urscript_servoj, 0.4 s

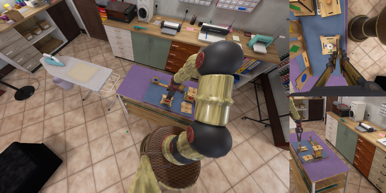R joints 6 9 39 107 0 24 -75, 471 -44 182, 0 0 -100, -93 36 0, 8. Torso joints 410. Base. Head 0 62. Camera 41 191 1022, 47 0 -89, 0 -100 0
servoj([0.1026, 0.1587, 0.6827, 1.8737, 0.0036, 0.4211, -1.3070])
rq_move(240)
set_torso([0.410])
set_base([0.000, 0.000, 0.0000])
set_head([-0.0001, 1.0835])

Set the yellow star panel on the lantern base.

servoj([0.1031, 0.1513, 0.6720, 1.8730, 0.0034, 0.4435, -1.3073])
rq_move(238)
set_base([0.000, 0.000, 0.0002])
set_head([-0.0001, 1.0812])
